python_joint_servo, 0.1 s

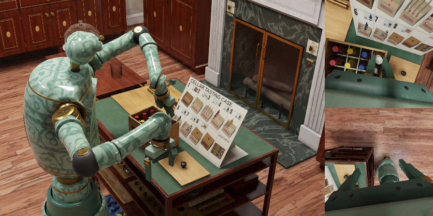R joints 119 75 -98 113 -122 121 -138, 420 -383 1040, 0 0 -100, -72 -70 0, 110. L joints 125 21 -121 112 113 -87 149, 489 127 973, 29 22 -93, 60 -80 0, 18. Torso joints 293. Base. Camera 371 -1654 2072, 4 86 -51, 100 -4 0
right.servo_j([2.073, 1.317, -1.714, 1.978, -2.138, 2.116, -2.400])
right.gripper.move(0.110)
left.servo_j([2.190, 0.373, -2.117, 1.948, 1.970, -1.524, 2.596])
left.gripper.move(0.018)
torso.move(0.293)
base.move(0.000, 0.000, 0.000)

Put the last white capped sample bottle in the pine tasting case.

left.servo_j([2.121, 0.358, -2.146, 1.943, 1.879, -1.486, 2.627])
left.gripper.move(0.000)
base.move(0.000, 0.000, -0.001)
